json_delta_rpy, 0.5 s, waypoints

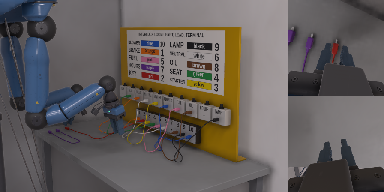R 375 -290 134, 25 5 -97, 17 -99 0, 24. L 391 329 44, -10 46 -88, 98 22 0, 24. Base. Camera -450 -1723 596, 55 82 -18, 83 -56 -2

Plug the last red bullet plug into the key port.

{"right": {"position": {"x": -0.1, "y": 0.0, "z": 0.0}}, "left": {"position": {"x": 0.4, "y": -3.7, "z": -24.6}, "rotation": {"roll": -1.2, "pitch": -0.2, "yaw": 0.9}}, "base": {"forward": 0.1, "left": 0.0, "turn_left": 0.0}}
